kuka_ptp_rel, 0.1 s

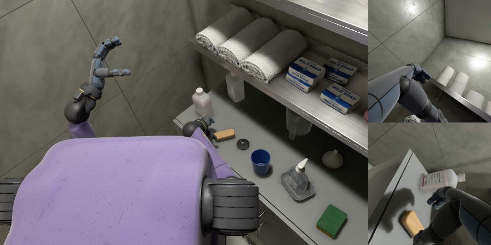R joints 25 -1 -35 72 -27 -65 17, 538 -130 87, 14 -50 -85, 97 26 0, 66, tips 17 -1 106, 26 81 107, 7 81 107. L joints 27 1 -15 137 23 -51 72, 433 58 610, 33 -94 9, -84 -34 -43, 83, tips 17 11 104, 26 -92 107, 7 -92 107. Torso joints 528. Camera -187 -301 1120, 58 23 -78, 10 -97 -21

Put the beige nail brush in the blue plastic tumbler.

R: PTP_REL {A1 0.13, A2 -0.06, A3 0.01, A4 -0.40, A5 -0.02, A6 0.23, A7 0.11}
R: GRIP(66.3)
